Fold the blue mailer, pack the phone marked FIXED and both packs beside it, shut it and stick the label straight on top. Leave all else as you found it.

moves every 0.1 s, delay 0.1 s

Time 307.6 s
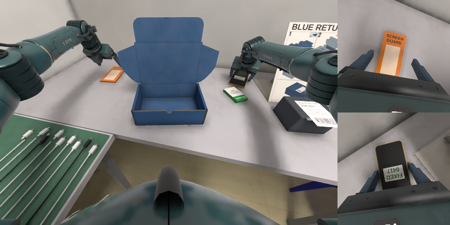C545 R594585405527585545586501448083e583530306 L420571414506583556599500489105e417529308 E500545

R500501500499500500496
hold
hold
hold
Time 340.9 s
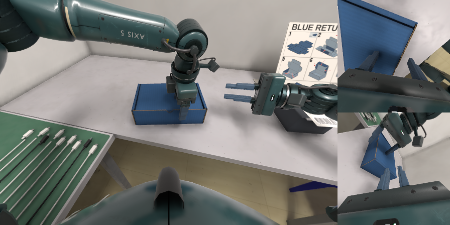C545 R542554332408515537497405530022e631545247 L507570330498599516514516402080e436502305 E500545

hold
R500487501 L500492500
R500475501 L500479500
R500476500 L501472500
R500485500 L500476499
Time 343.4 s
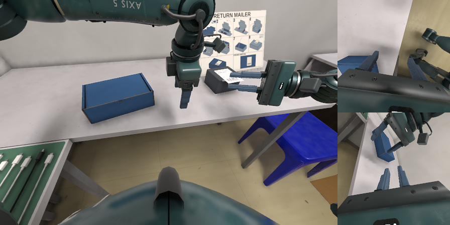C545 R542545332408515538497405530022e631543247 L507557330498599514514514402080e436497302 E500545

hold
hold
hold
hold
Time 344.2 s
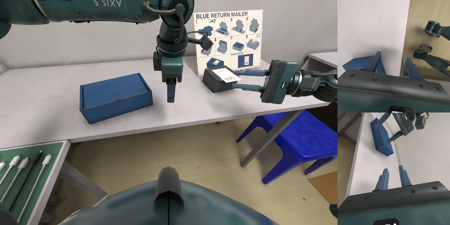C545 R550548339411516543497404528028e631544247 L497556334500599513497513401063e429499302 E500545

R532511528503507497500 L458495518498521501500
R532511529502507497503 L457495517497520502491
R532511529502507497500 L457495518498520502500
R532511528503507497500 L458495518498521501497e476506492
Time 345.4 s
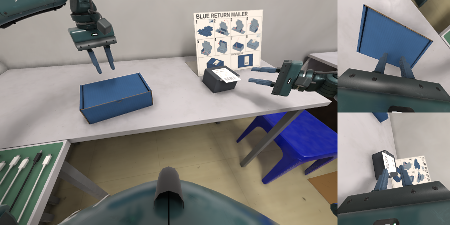C545 R577557364423519562494403522031e627551255 L440549357501600502418502443034e399509295 E500545

L477498510499511501500
L487498506499507501500
L494499503
hold
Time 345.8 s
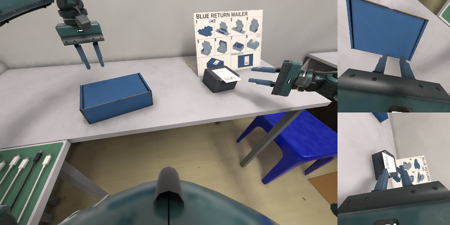C545 R577557364423519562494403522031e627551255 L431548361500600500410500456034e399510295 E500545

hold
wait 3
R500499500
hold
hold
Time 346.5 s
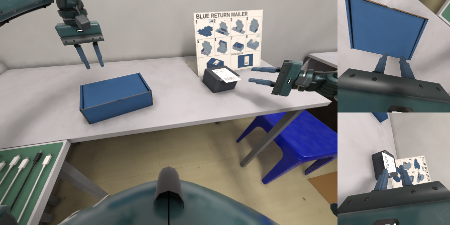C545 R577557364423519562494403522031e628551255 L431549361500600500410500455034e399510295 E500545

hold
R494512505
R489524510500499500497
R486522512
R486511511500499500496
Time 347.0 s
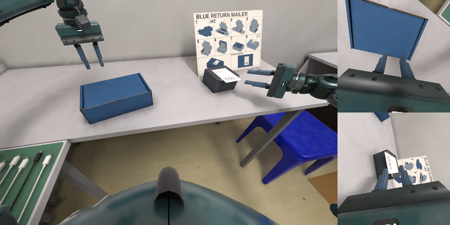C545 R575562366423518561494403522028e626554258 L431548361500600500410500455034e399510295 E500545

R486504510
R487502510
R492501507
hold
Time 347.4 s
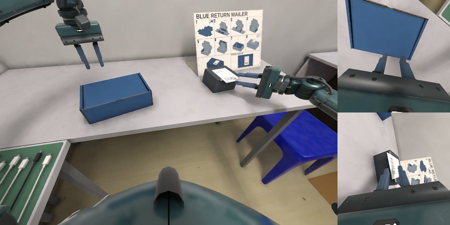C545 R569565371422518560494403522024e623558263 L431548361500600500410500455034e399510295 E500545

hold
R500500499500501500476
hold
hold
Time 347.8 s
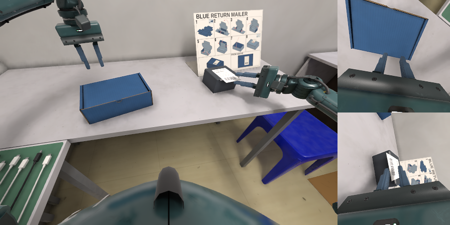C545 R568565371423518561494403521017e623558263 L431548361500600500410500455034e399510295 E500545

hold
hold
hold
hold
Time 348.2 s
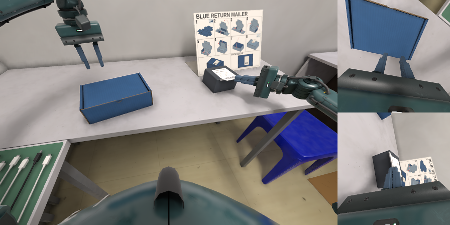C545 R568565371423518561494403521000e623558263 L431548361500600500410500455034e399510295 E500545

hold
R501484500
R499470500
R494468499e504484502
R486474497500499500500
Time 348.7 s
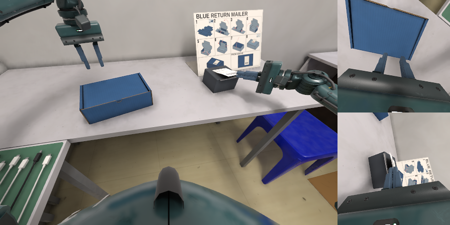C545 R568559371423519561494403522000e623555264 L431548361500600500410500455034e399510295 E500545

R474482494
R462490492500499500500
R454497490500498500500
R449500489500498500500
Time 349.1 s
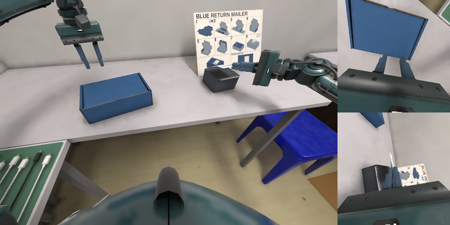C545 R557551369422519560493403522000e624551265 L431548361500600500410500455034e399510295 E500545

R448501488500498500500
R448501488500498500500
R448501489500498500500e491488520
R449501489500498500500
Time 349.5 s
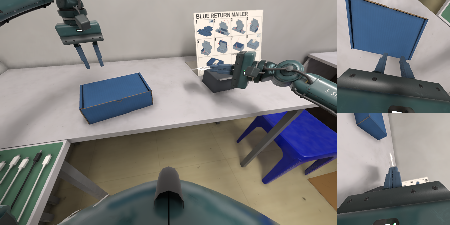C545 R532551363420519557492403522000e620548273 L431548361500600500410500455034e399510295 E500545

R453501490
R458501490500499500500
R458501490500498500500e483502521
R455502489499498500500
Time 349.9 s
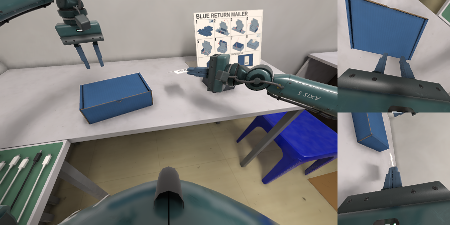C545 R511551358419519555492403521000e614544283 L431548361500600500410500455034e399510295 E500545

R452502490499499500500
R450500490500499500500
R449501490500499500500
R448501489500499500500
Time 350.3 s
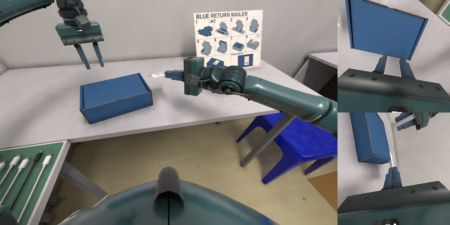C545 R493552354417519553491403522000e604553291 L431549361500600500410500455034e399510295 E500545

R448501488500498500500
R448501489
R451501490500498500500e457511515
R456500490e462507511
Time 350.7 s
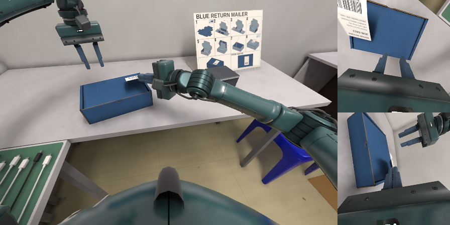C545 R467553349416519551490403521000e580564301 L431549361500600500410500455034e399510295 E500545

R464500491501499500500e467506507
R475501494e478504504
R487502497e488502502
R495500499e496501501
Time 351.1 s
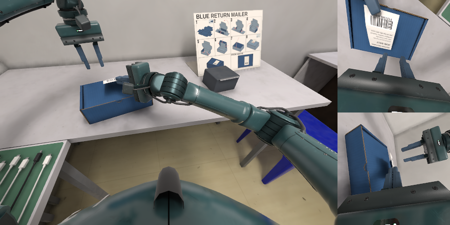C545 R454553346415519550490403521000e570565304 L431548361500600500410500455034e399510295 E500545

Re499501500
R500500500
hold
hold
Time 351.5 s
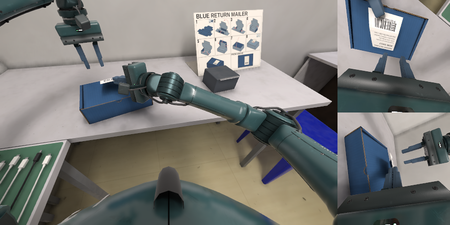C545 R452553346415519550490403521000e569565304 L431548361500600500410500455034e399510295 E500545

R501510500500499500500 L506508503
R501520500 L512516505
R501521501 L514520506
R500517500 L514519506
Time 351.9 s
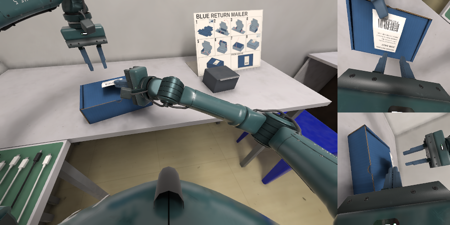C545 R452558346415519549490403521000e569569302 L434553362500600500410500455034e401512297 E500545

R499515499 L514519506
R500514500 L513518506
R500508500 L508511503
R500503500
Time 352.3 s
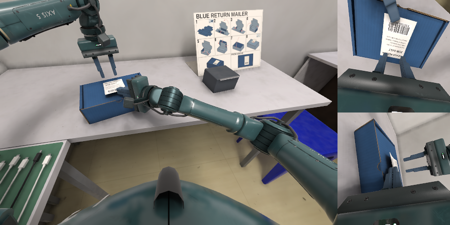C545 R452564346415519549490403520000e569572300 L439560365500600500410500455034e404515300 E500545

hold
hold
hold
L500511500
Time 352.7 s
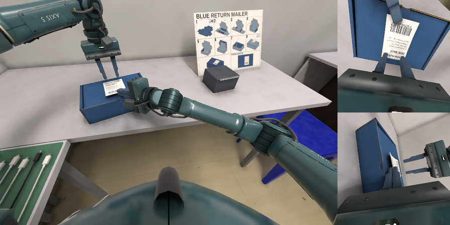C545 R452565346415519549490403521000e569573300 L440561365500600500410500455034e404515300 E500545

L500522500
L500522500
R500499500500500500513 L500513499
R500497500 L500506499
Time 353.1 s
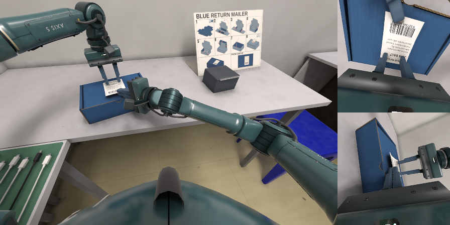C545 R452565346415519549490403521000e569573300 L440568365500600500410500455034e403518300 E500545

R500496500
R500497500
hold
hold
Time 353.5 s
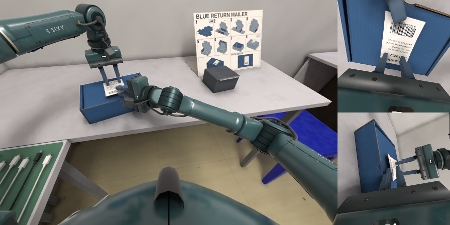C545 R452563346415519549490403520013e569572301 L440568365500600501410500455034e402518300 E500545

R500500500
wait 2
R510500496
R520499492
R524498493
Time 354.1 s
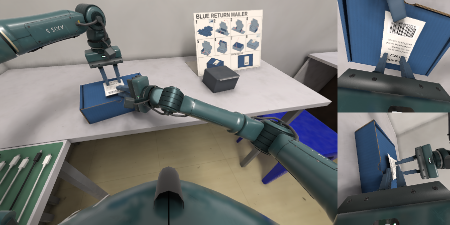C545 R454563345415519549490403520013e571572300 L440568365500600501410501455034e402518300 E500545

R525495499 L500505499
R529490512 L501499497e501496500
R532485524 L503493493e499492497
R531483527 L508493482
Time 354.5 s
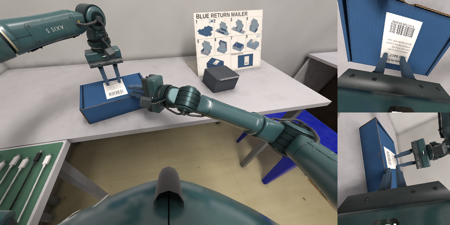C545 R467560346415519549490403521013e586565298 L441567364500600500410500455034e402517299 E500545

R527485524e522467502 L512499474
R519490517e515474501 L509508482
R511494511e509484500 L503512494
R505497505 L500509499
